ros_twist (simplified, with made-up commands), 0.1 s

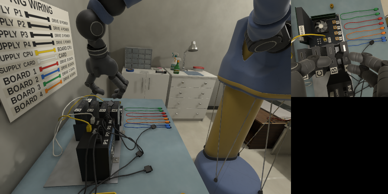R 274 -1005 1007, -34 9 -94, 20 98 2, 38, tips 0 -31 158, 15 29 161, -15 29 160. Base. Camera 787 -902 1231, -91 9 -41, 7 100 7

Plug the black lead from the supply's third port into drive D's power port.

twist: {linear: {x: 0.008, y: -0.002, z: -0.017}, angular: {x: -0.08, y: -0.47, z: -0.52}}
gripper: {position: 0.038}
thumb: {thumb_x: 0.000, thumb_y: 0.000, thumb_z: 0.000}
index: {index_x: 0.000, index_y: 0.000, index_z: 0.000}
middle: {middle_x: 0.000, middle_y: 0.000, middle_z: 0.000}
cmd_vel: {linear: {x: 0.000, y: 0.000}, angular: {z: 0.00}}
